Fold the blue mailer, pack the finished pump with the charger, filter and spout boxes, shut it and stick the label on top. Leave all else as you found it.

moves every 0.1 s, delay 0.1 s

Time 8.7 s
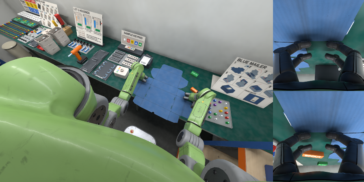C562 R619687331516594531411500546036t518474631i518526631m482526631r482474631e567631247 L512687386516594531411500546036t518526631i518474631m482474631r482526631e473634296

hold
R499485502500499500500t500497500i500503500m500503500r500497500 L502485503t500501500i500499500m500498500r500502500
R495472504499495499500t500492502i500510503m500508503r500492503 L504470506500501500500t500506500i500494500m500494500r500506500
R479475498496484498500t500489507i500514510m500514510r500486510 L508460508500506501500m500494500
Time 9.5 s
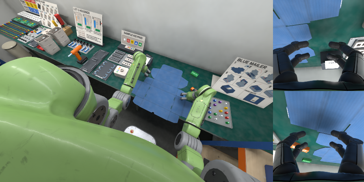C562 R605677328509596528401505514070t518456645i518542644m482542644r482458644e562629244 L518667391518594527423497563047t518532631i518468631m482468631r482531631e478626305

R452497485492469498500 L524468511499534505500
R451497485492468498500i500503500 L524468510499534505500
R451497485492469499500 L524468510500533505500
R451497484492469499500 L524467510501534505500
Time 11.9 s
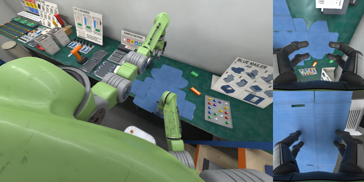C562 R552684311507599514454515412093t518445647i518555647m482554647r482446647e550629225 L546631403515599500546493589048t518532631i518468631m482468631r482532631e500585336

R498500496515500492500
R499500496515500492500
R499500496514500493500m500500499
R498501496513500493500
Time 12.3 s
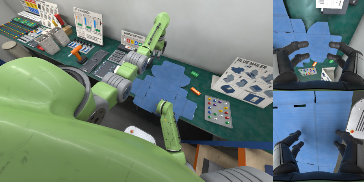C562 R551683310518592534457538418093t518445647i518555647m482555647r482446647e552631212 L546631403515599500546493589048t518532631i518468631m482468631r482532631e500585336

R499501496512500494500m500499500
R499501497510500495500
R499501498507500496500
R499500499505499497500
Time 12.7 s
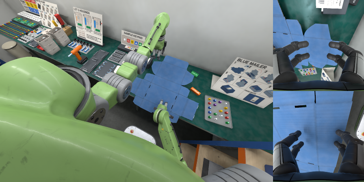C562 R551683309525584548461554426094t518445647i518555646m482555646r482446647e555631204 L546631403515599500546493589048t518532631i518468631m482468631r482532631e500585337

hold
R500500500502500499500
Ri500499501
R500501500i500498501
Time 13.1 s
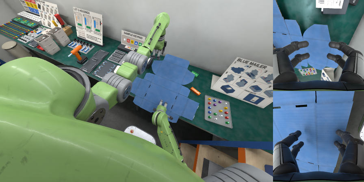C562 R550683309527581552462558428094t518445647i518556646m482555646r482446647e556631202 L546631403515599500546493589048t518532631i518468631m482468631r482532631e500585337

Rm500499501
Rm500499500
hold
Ri500497500e500502500 L500500499e500492500
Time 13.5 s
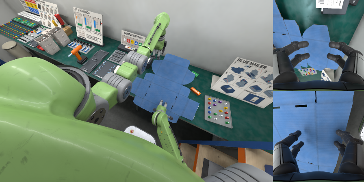C562 R550683309527581552462559428094t518445647i518556647m482555647r482446647e556631202 L546631403515599500546493589048t518532631i518468631m482468631r482532631e500585337

L501508502
L502518505
Rm500501500 L503523507499500500500
L505523508
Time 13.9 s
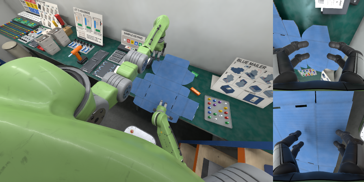C562 R550683309527581552462559428094t518445647i518555646m482554646r482446647e556632202 L547636404515599500546493588048t518532631i518468631m482468631r482532631e501583337

L504523508
L502523505e504487506
Re500498500 L498518497500500500500e500511498
L493513487499500501500
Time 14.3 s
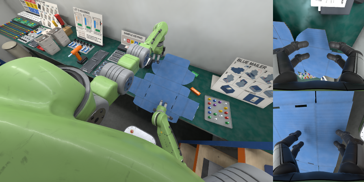C562 R550683309527581552462559428094t518445647i518555646m482554646r482446647e556632202 L548646407515599499546494589048t518532631i518468631m482468631r482532631e502576341

L491504482
R500500500500500500500i500497501 L491498482501500500500
R501500501497500501500m500501501 L494496488
R502501502493500503500 L497498494
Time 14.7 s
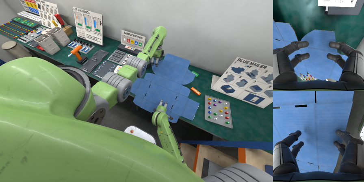C562 R550683309526581552462558428093t518445647i518555646m482554646r482446647e556631202 L545649402514599499546495589048t518532631i518468631m482468631r482532631e499593335

R503501504489500506500m500501500 L499501498500500499500
R503502504485500507500i500498500 L500504499501500499500
R502501504483500508500 L499508499501500499500
R502501504483500509500i500499500m500501500 L499509498501500499500
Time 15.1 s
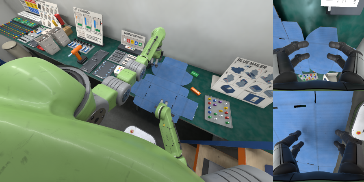C562 R551683310519591538458542420092t518445647i518553647m482555647r482446647e552630210 L545649400515599500546493588048t518532631i518468631m482468631r482532631e498596333

R502502504483500509500i500501500 L498510497502500499500
R502502504482500509500 L498511496
R502502503483500509500 L497509494502500499500
R502501503484500509500i500502500m500499500 L497506493
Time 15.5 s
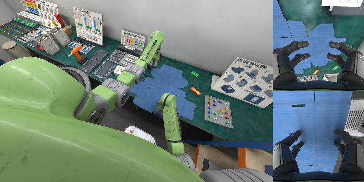C562 R552684311506599512454513412091t518445647i518552647m482556647r482446647e550629226 L544654400516599502546491588048t518532631i518468631m482468631r482532631e497601331

R501500502487500507500 L495500490502500499500
R500500500490500505500 L494494488502500499500
R500502498493500503500i500501500r500499500 L492490484502500499500
L490486481502500499500
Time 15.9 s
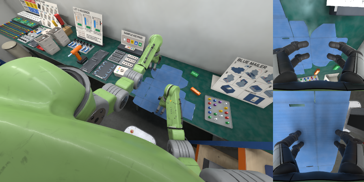C562 R552683312496600493454492412093t518445647i518554647m482555647r482446646e551625239 L542655396518598505546487588048t518532631i518468631m482468631r482532631e495607326

R499505498t500501500 L488484476503500499500
L486482472503500498500
Rr500499501 L485483469503500498500
L484486470503500498500
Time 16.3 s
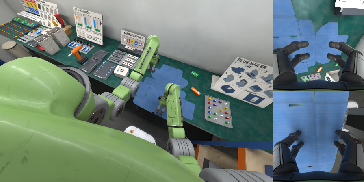C562 R552683312495600491454490412093t518445647i518554647m482555647r482446646e551625240 L537648386521597511545481587048t518532631i518468631m482468631r482532631e490615317

L487490475502501499500
L491493483
Rt500501500 L500500501498500501500
L510509519497500501500
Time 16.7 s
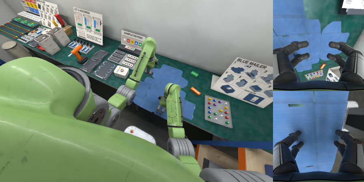C562 R552683312495600492454490412093t518445647i518554647m482555647r482445646e551625241 L532643376523596515545476586048t518532631i518468631m482468631r482532631e485620308

L516515531495500502500
L518518535495500503500
L517522534496500503500
Rr500499501 L516524531496500502500
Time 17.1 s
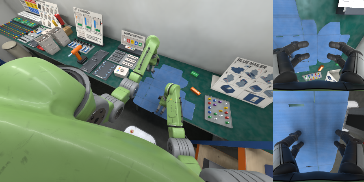C562 R552683312495600492454490412092t518446647i518554647m482555647r482446646e551625240 L538649387520598508546484587048t518532631i518468631m482468631r482532631e491613319

L513521525497499501500
Rr500498501 L510516519499499501500
L505510510
hold
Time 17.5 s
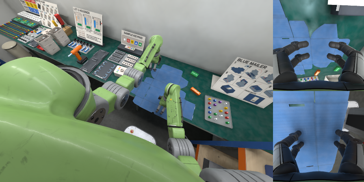C562 R552683312495600492454490412092t518446647i518554647m482555647r482446646e551625240 L544658398516599501546491588048t518532631i518468631m482468631r482532631e496603330

L500500500
L500499500
Rr500498501 L500498500500500500500
R499505498499500500500 L500489501
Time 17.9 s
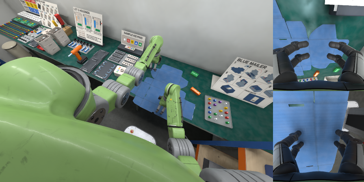C562 R552683312495600492454490412092t518446647i518554647m482555647r482446647e551625240 L544659399516599502546490588048t518532631i518468631m482468631r482532631e497603330

R498504498500500499500 L501477503
R498503497501500499500 L502467505499500500500
R497502498501500499500 L503460506
R498502499501499499500 L502457506499501501500
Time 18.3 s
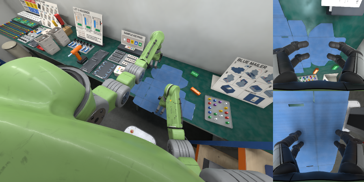C562 R552683311496600494453493412092t518446647i518554647m482555647r482445647e551625238 L545650400516599502546491588048t518532631i518468631m482468631r482532631e498598332

R498501499502499499500 L502459505499501501500e506472512
R498501498503500498500e500502498 L502467504e505477510
R499502498504500497500 L501477502e503482506
R499501498506500496500r500501500 L500487500e502488504
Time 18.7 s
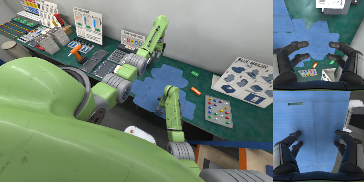C562 R551683311498600498453497412092t518446647i518554647m482555647r482444647e550626235 L546633403516599500547492588048t518532631i518468631m482468631r482532631e500586336

R499500497508500496500r500502499e499502493 L500496498499500500500e501495502
R499499497510500495500
R498499496512500494500
R498500495513500493500m500499500
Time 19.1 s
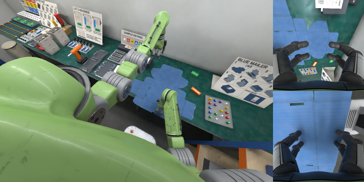C562 R551683311505599509453510412093t518446647i518555647m482555647r482446647e550627228 L546630403516599499547493588048t518532631i518468631m482468631r482532631e500584337

R498500495514500493500
R498500496515500493500m500499500
R498501496515500492500
R499501496514500492500
